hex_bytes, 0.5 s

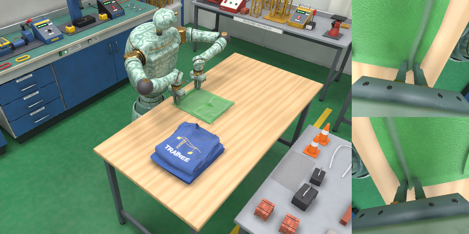R -4 1217 1583, 1 100 0, 76 -1 -65, 18. L 142 1217 1758, 0 100 -1, -76 0 65, 18. Base. Camera 2033, -1 65 76, 100 1 0

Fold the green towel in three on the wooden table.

7F386C80C8107FF802EDC7FF79B7F57FB807800EE5800800800
